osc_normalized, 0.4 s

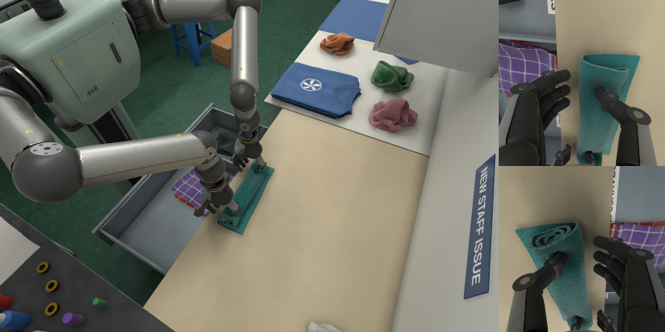R 533 -70 814, 1 3 -100, -100 1 -1, 34, tips 0 -27 145, 23 25 146, 0 24 147, -23 24 146. L 528 114 815, -1 -2 -100, 100 0 -1, 34, tips 0 27 145, 23 -24 147, 0 -24 146, -23 -25 147. Base. Camera 832 -357 1592, -32 49 -81, 87 49 -4

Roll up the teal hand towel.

[-0.097, 0.000, -0.002, 0.000, 0.000, 0.000, 0.72, 0.000, 0.009, -0.002, 0.000, 0.000, 0.000, 0.000, 0.000, 0.000, 0.000, 0.000, 0.000, -0.094, -0.001, 0.000, 0.000, 0.000, 0.000, 0.73, 0.000, -0.007, -0.002, 0.000, 0.000, 0.000, 0.000, 0.000, 0.000, 0.000, 0.000, 0.000, 0.000, 0.000, 0.000]
